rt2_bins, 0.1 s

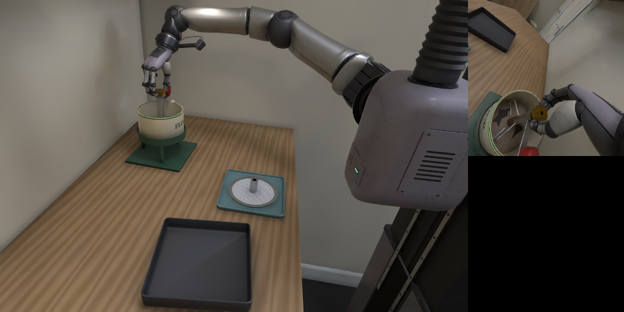R 590 -304 1068, 0 -1 -100, 47 88 0, 27, tips 14 18 105, 20 58 105, 5 58 106, -8 36 47. Base. Camera 326 477 1359, 4 -85 -52, -99 -9 7

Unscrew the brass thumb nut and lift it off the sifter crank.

0 128 128 128 127 128 87 147 128 128 128 128 129 128 128 128 128 128 128 128 128 128 128
